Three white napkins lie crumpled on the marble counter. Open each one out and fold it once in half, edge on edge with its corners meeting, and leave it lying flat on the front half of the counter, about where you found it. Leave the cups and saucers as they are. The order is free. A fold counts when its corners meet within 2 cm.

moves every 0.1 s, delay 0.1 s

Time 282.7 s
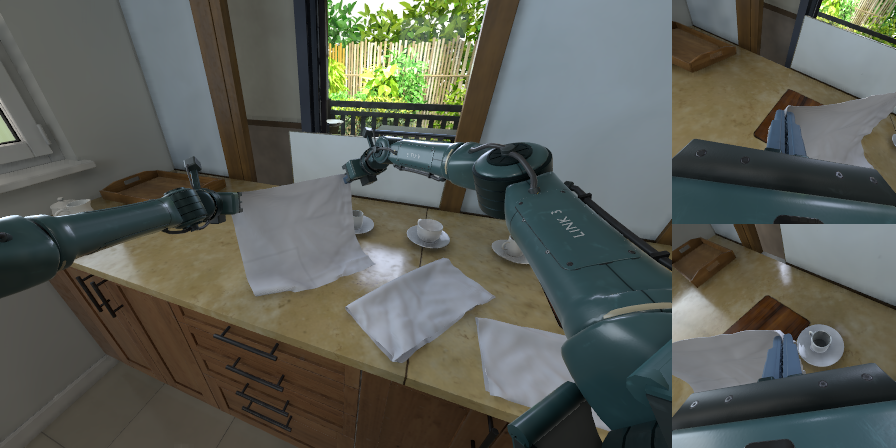C530 R507573445457560567584499555002e560532339 L430572408501537593600501499002e417535285 E475531

R513467472495489497500 L514468471488506501500
R513467471495489497500 L515468471489506501500
R514468471496489497500 L515468470490506501500
R514468470497490497500 L514467469491506501500
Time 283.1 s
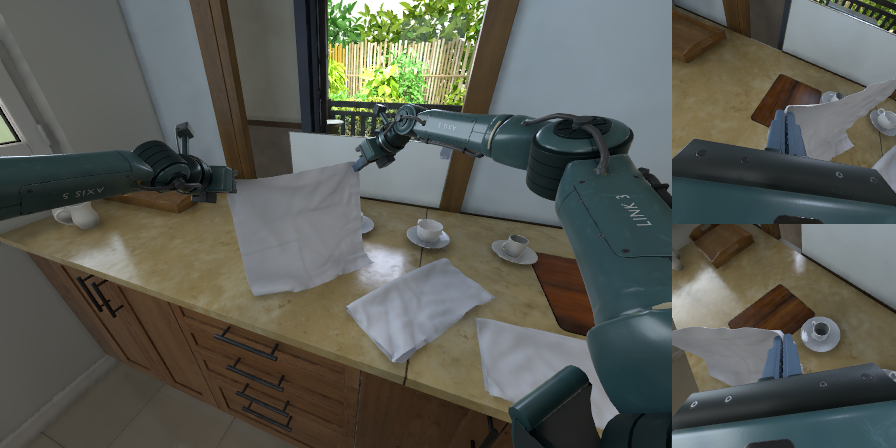C530 R513558433450567556574500567002e573524334 L436558396508552585600501491002e410520278 E475531

R514468469497490498500 L514468469492505501500
R515470469498490498500 L515471469493505501500
R515474470498491498500 L515474469493505501500
R514478470498492498500 L514477470494504501500
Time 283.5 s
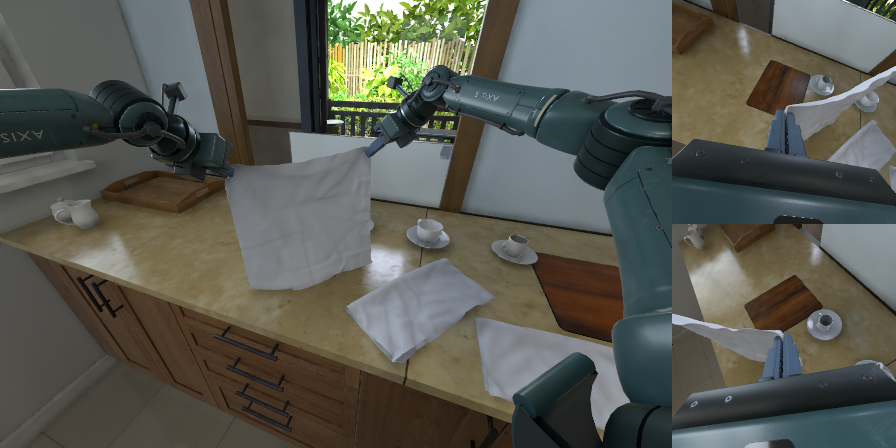C530 R520545419445570545563500577002e583519328 L443545382513562577599501483002e406510271 E475531

R513481470498492498500 L514481471495503501500
R513487471498494499500 L514487472495503501500
R512491473499495499500e518499487 L514491474495503501500
R510495477499496498500e515499488 L511495478
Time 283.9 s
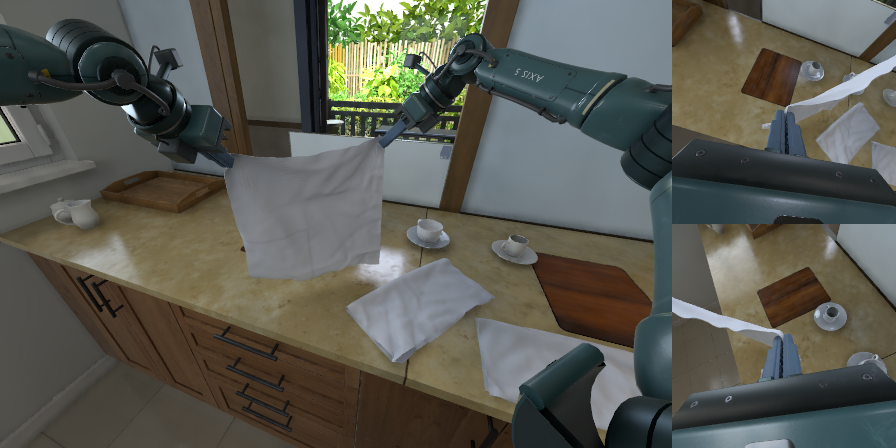C530 R527536405442573537554500584002e594518321 L450536368516569570597500477002e404503263 E475531

R507497482 L509496482498501500500
R505498487499498499500 L506498488498501500500
R504499492 L504499493
L502500497
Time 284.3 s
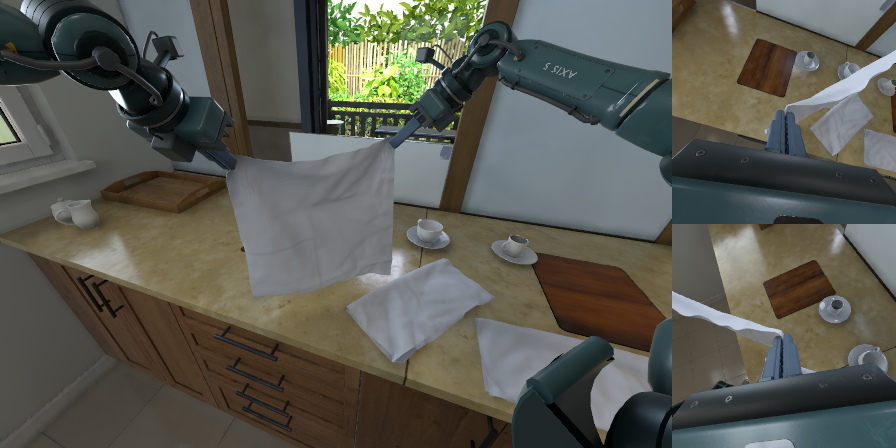C530 R529535398442574534551500586002e598518318 L454535361517571568597500476002e403500261 E475531

R500500499
hold
hold
hold
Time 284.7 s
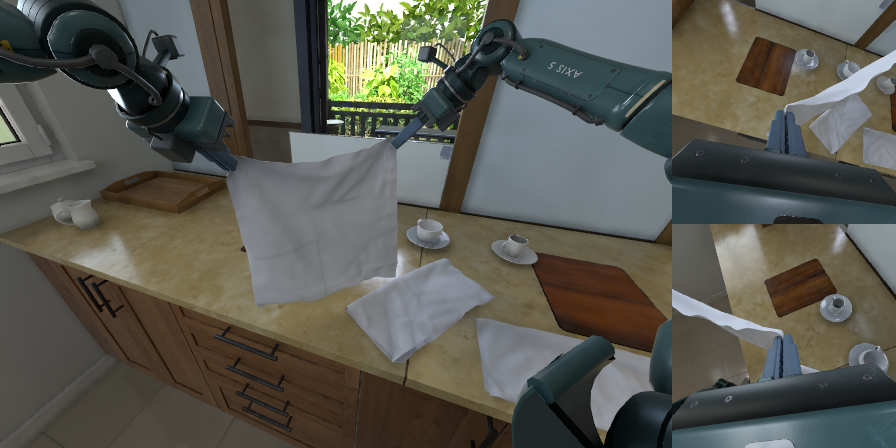C530 R530535397442574534550500586002e598519318 L454535360517572568597500476002e403500260 E475531

hold
hold
hold
hold
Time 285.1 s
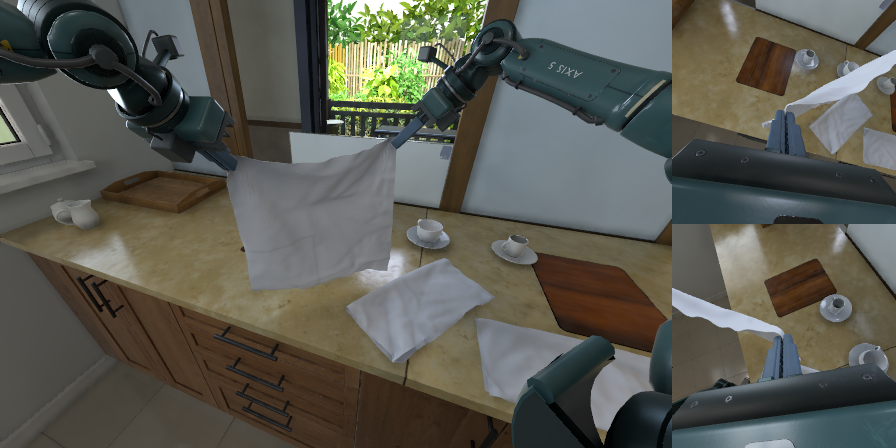C530 R530535397442574534550500586002e598519318 L454535361517572568597500476002e403500260 E475531

hold
hold
hold
hold
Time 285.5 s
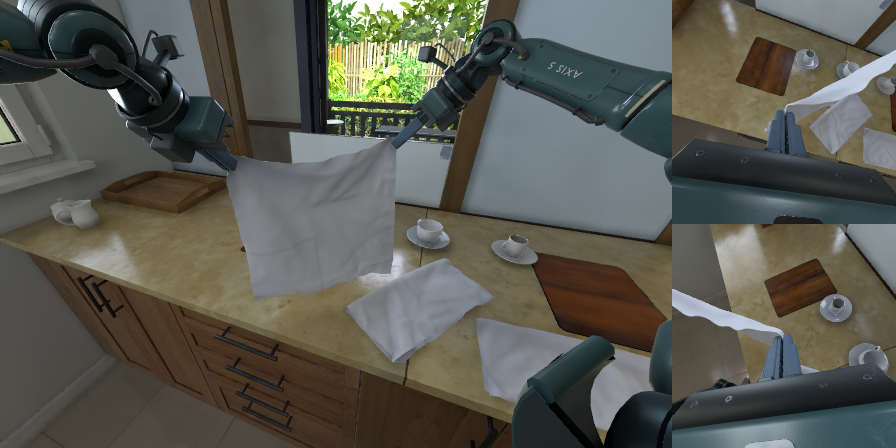C530 R530535397442574534550500586002e598519318 L454535361517572568597500476002e403500260 E475531

hold
hold
hold
hold
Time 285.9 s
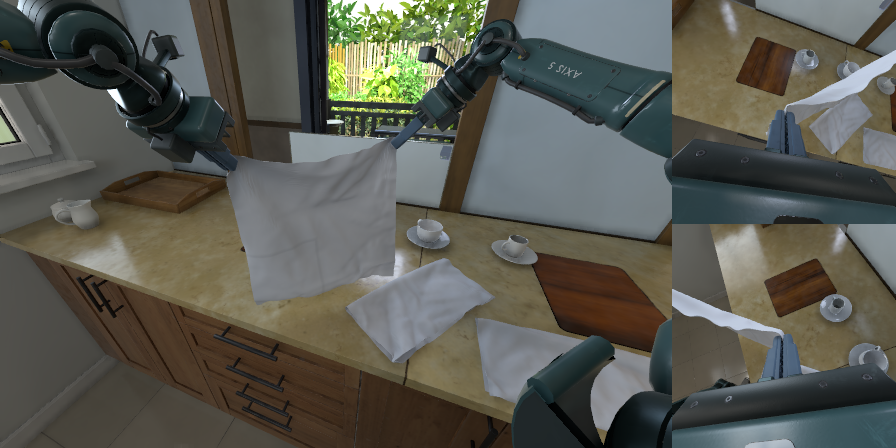C530 R530535397442574534550500586002e598519318 L454535361517572568597500476002e403500260 E475531

hold
hold
hold
hold
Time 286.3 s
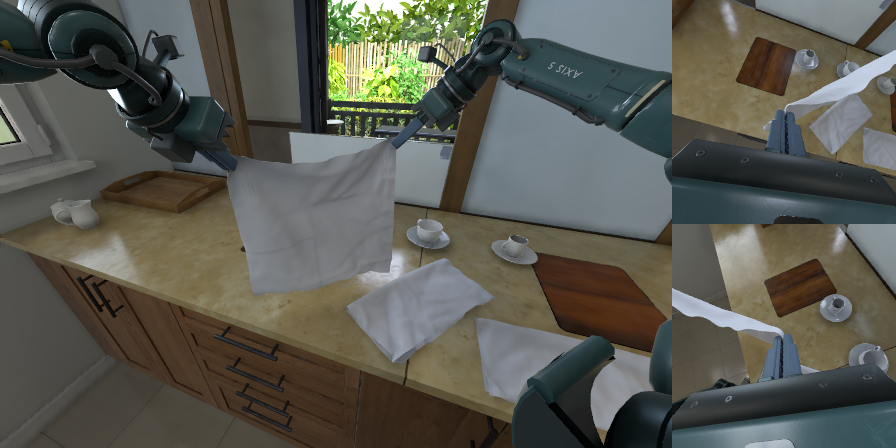C530 R530535397442574534550500586002e598519318 L454535361517572568597500476002e403500260 E475531

hold
hold
hold
hold
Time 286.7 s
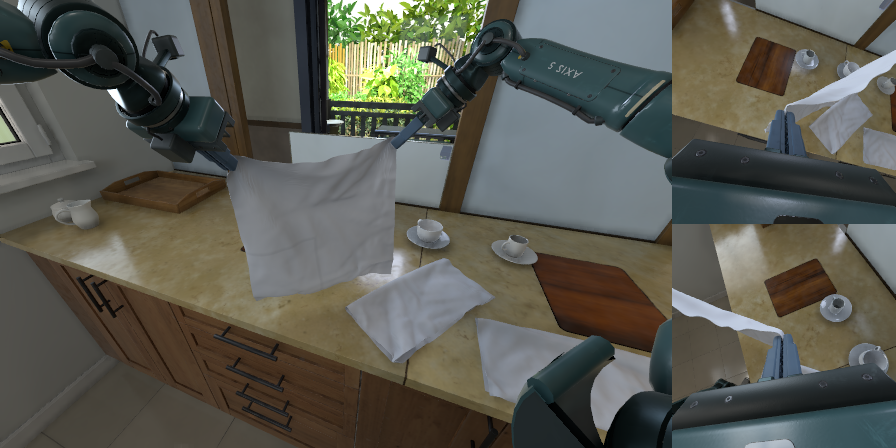C530 R530535397442574534550500586002e598519318 L454535361517572568597500476002e403500260 E475531

hold
hold
hold
hold
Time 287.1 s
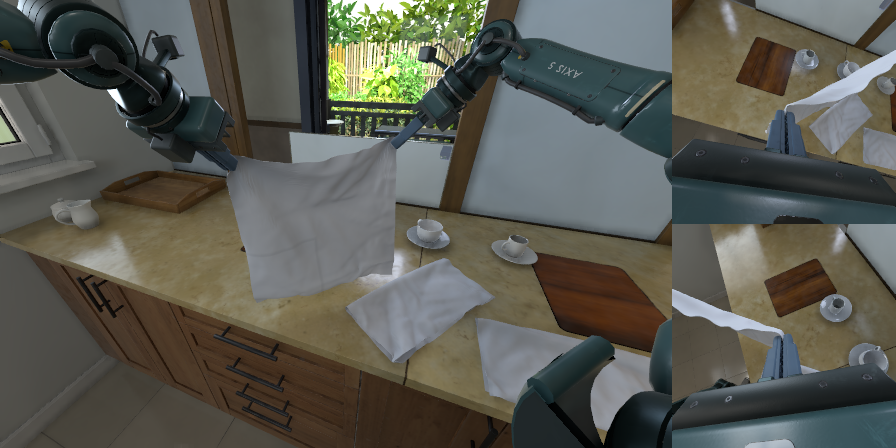C530 R530535397442574534550500586002e598519318 L454535361517572568597500476002e403500260 E475531

hold
hold
hold
hold
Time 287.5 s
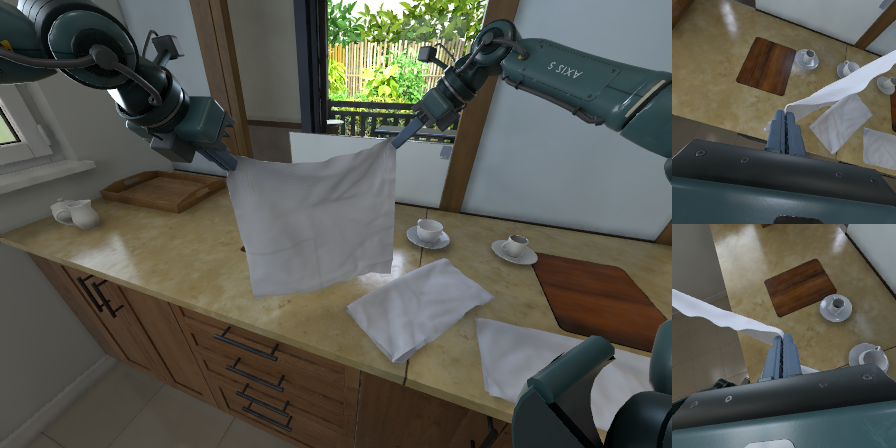C530 R530535397442574534550500586002e598519318 L454535361517572568597500476002e403500260 E475531

hold
R500500499 L501501498499500500500
R500501499 L502502495
R500503498 L503504491
R500505497499500499500 L503506488499500501500e499494493
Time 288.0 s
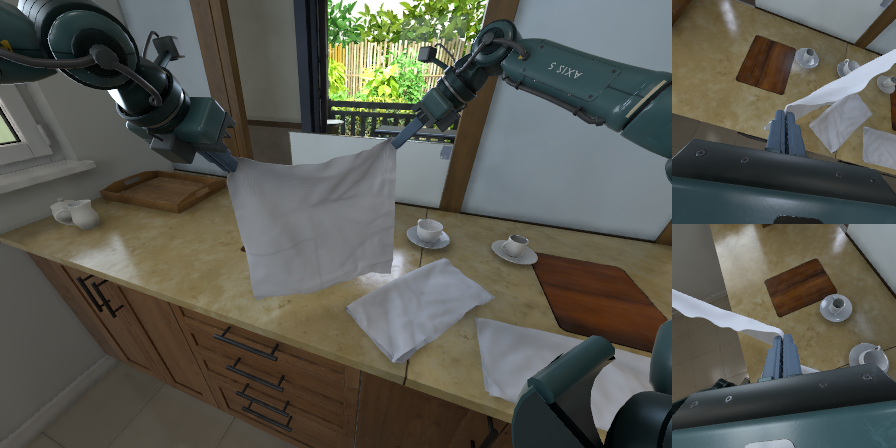C530 R530535397442574534550500586002e598519318 L455535360517572567597500476002e403500260 E475531

R500505496 L504507487e499494493
R500505496499500498500 L505507486498501500500e498496493
R500506496 L504507486e497497494
R499505497 L503507488499500501500e498498495
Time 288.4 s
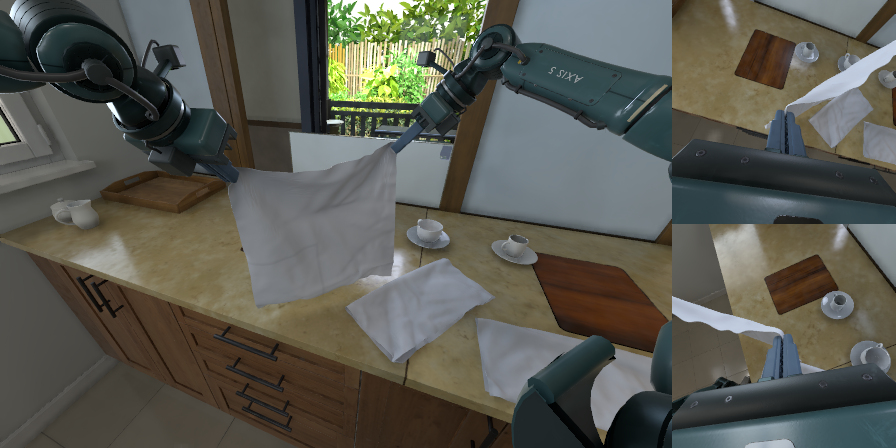C530 R530537395444576533551500586002e599519317 L457538353517573566597500475002e402497256 E475531

R499503498 L503505491499500501500
R500503499499499499500 L502504495
R499505501 L499505501
R497508504500500500500 L496508508
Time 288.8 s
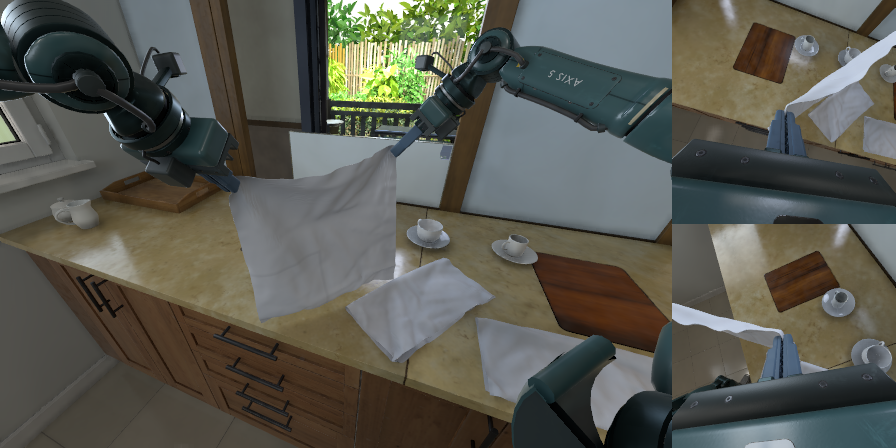C530 R530539394444577532550500587002e599520317 L457540350517574565597500475002e401497256 E475531

R495512510501501501500 L492511517
R494514515501502501500 L489513524501499499500
R492515520500503501500 L486512528503498499500
R491513522501504501500 L485510530503498499500
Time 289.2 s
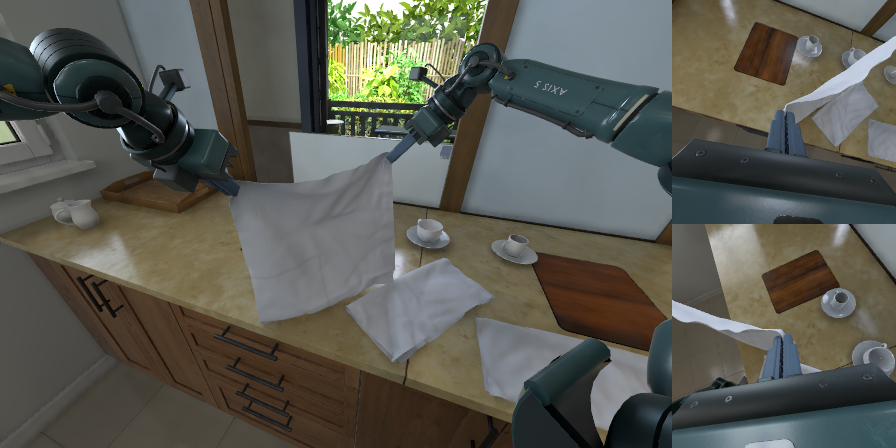C530 R527544399444576534552500586002e596521320 L453545358516574566597500476002e401502261 E475531

R490513522501505501500e486497510 L485509530503497499500
R491512521501505501500e486497510 L486509529503497499500
R493510518501504501500e488498508 L488507524503498500500
R495507513501503501500e492501506 L491505517502499500500
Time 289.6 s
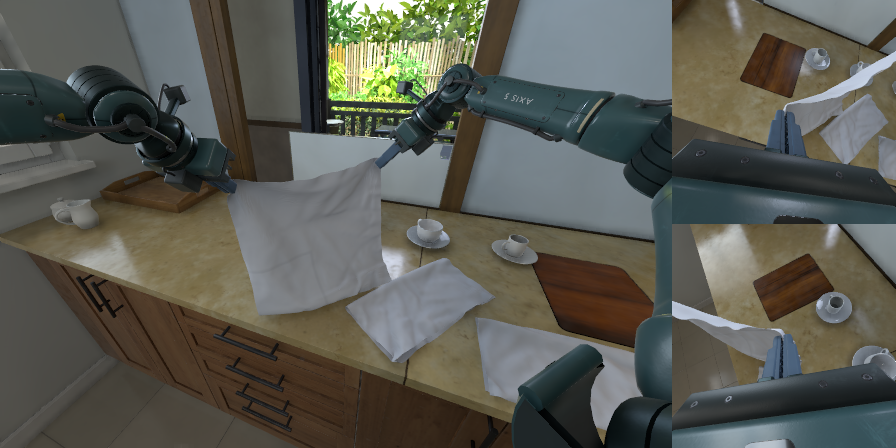C530 R523550409446575538558500582002e590520324 L447549371515571569598500480002e403508267 E475531

R498503506 L495502509
R499500501
hold
hold
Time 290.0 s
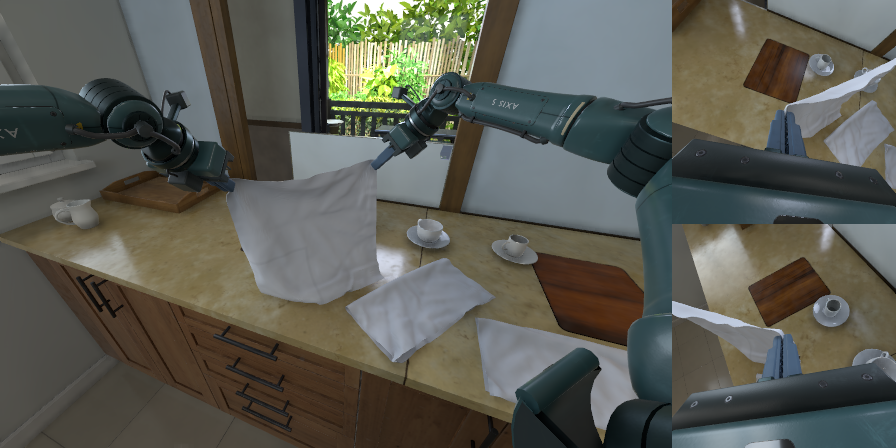C530 R522551411446574540559500581002e589520325 L445550374514570570598500480002e404509268 E475531

hold
hold
R500500500
hold
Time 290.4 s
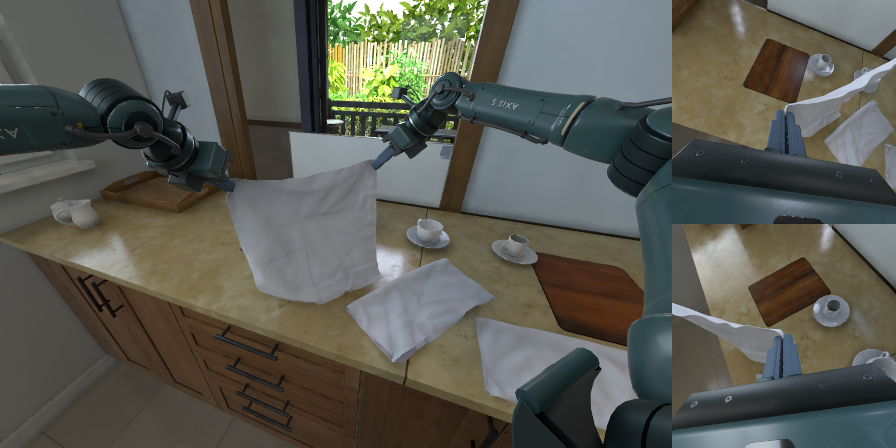C530 R522551411446574540559500581002e589520325 L445550374514570570598500480002e404509268 E475531

hold
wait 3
R499496498 L500496498
R498491495500499500500 L499491495
R497484491500498500500 L497485491
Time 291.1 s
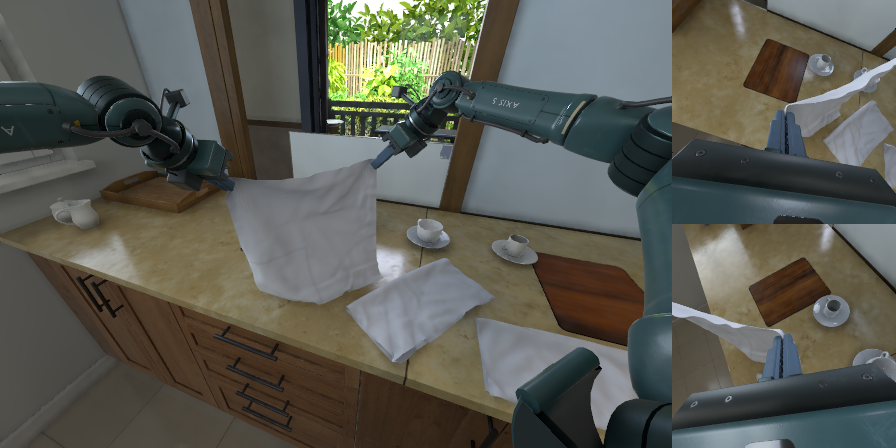C530 R522550410446574539559500581002e589520325 L445549373514570570598500480002e403509268 E475531

R495479487501498501500 L495481488500501500500
R490476483501497501500 L492479483
R485477479500496501500 L488480478
R479481475500496501500 L481483475499501500500
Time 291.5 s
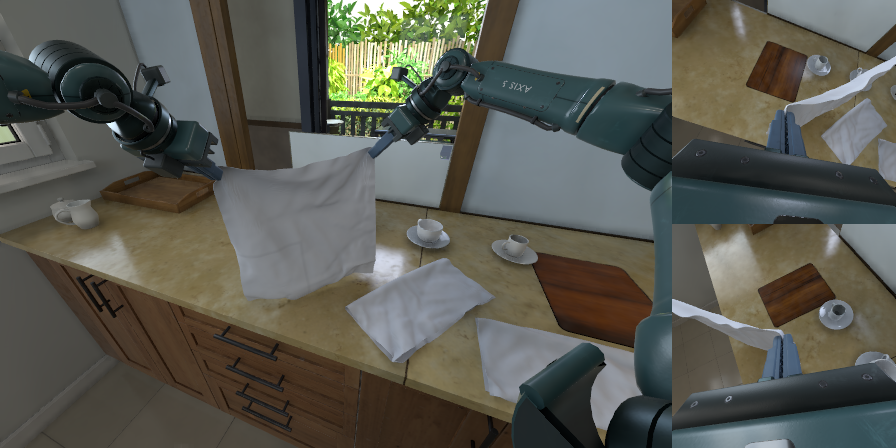C530 R518540403443573537555500583002e591517323 L441540366515570570598500480002e399505260 E475531

R474485473500497500500 L476487472e480495473
R470492473500497500500e498489496 L472493470498501500500e478497470
R467497472500496501500e496489497 L469498469498500501500
R466500471500496501500e495492499 L467501468498500501500
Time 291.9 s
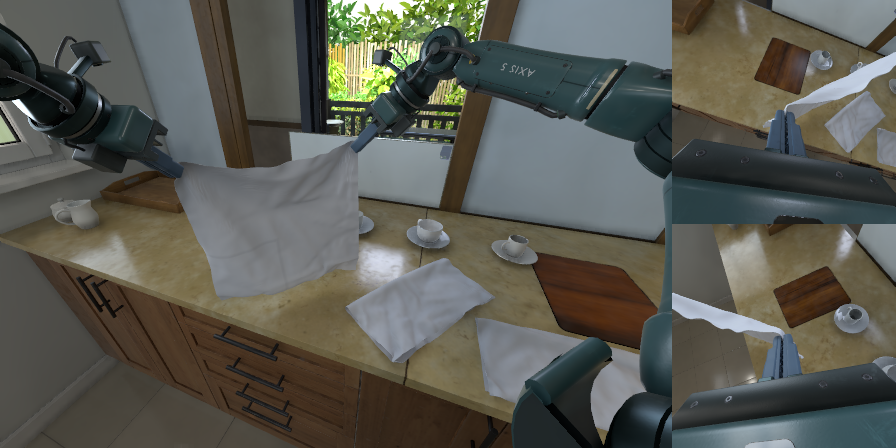C530 R507536392441573535551500586002e590514322 L431536355515571569598500479002e392504251 E475531

R466500471500497500500 L467501468498500501500
R466500471500497500500 L467501469498500500500
R468500473500497501500 L469501470498500500500
R473500478500497501500 L474501475498500501500
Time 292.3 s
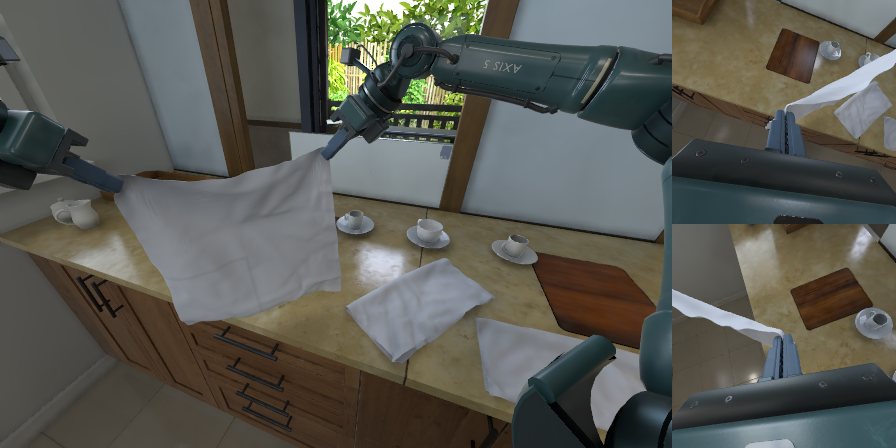C530 R490536378439572532547500588002e586509322 L415537339515573567598500479002e380509233 E475531

R479500482500497500500 L480500480498500501500
R485501488 L487500486
R490501492 L491501491499500500500
R495500496500499501500 L495500496
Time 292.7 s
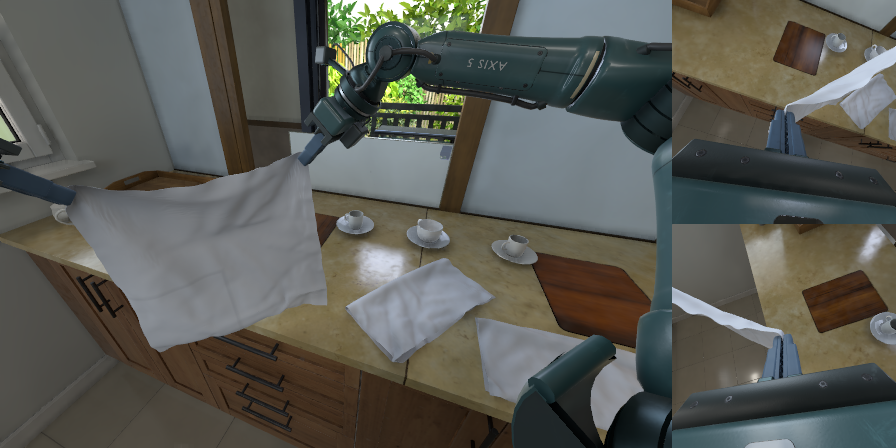C530 R483536372438572530544500590002e583507322 L409537332514574566598500479002e377512226 E475531

Re500497498
hold
hold
hold
